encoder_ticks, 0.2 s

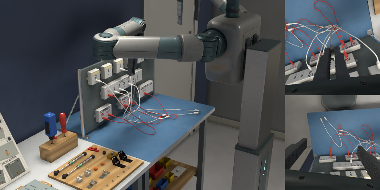R joints 118 29 -67 126 -48 102 -63, 342 -105 1467, 1 0 -100, 18 98 0, 128. L joints 96 50 -88 133 87 -88 69, 494 209 1233, 19 -5 -98, 23 97 0, 11. Torso joints 923. Base. Camera -655 1761 1909, 53 -76 -38, -82 -57 -1
3395,2382,1291,3485,1503,3212,1334,128,3143,2622,1045,3563,3035,1044,2838,11,923,0,0,2048

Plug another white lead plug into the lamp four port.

3394,2382,1291,3485,1503,3212,1333,128,3137,2594,1038,3475,3002,1026,2944,0,923,0,0,2048
